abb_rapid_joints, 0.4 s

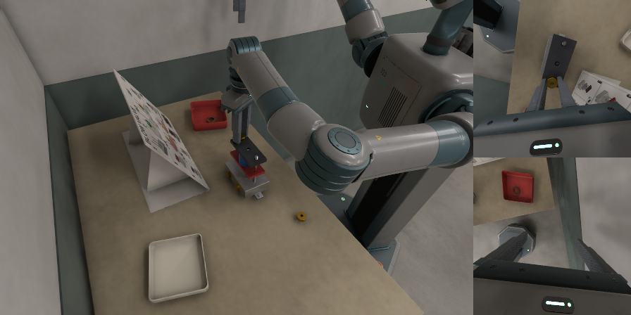R joints -18 131 26 87 128 -94 14, 522 -501 346, 0 0 -100, 0 -100 0, 128. L joints 99 18 -83 94 99 -98 -148, 590 19 158, 0 0 -100, 71 70 0, 28. Torso joints 631. Base. Camera 705 638 694, -12 -70 -71, -99 15 2
T_ROB_R: MoveAbsJ [-17.6,130.7,25.5,87.1,128.3,-93.9,14.0], vmax, fine, tool0;
T_ROB_R: g_MoveTo 128.0;
T_ROB_L: MoveAbsJ [98.7,17.7,-83.3,94.3,98.7,-98.4,-147.6], vmax, fine, tool0;
T_ROB_L: g_MoveTo 28.0;
Set_torso [631.2];
Set_base [0.0,0.0,0.0];

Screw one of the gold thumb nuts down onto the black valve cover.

T_ROB_L: MoveAbsJ [98.7,17.7,-83.3,94.3,98.8,-98.4,-147.6], vmax, fine, tool0;
T_ROB_L: g_MoveTo 43.0;
Set_base [0.0,-0.1,0.0];
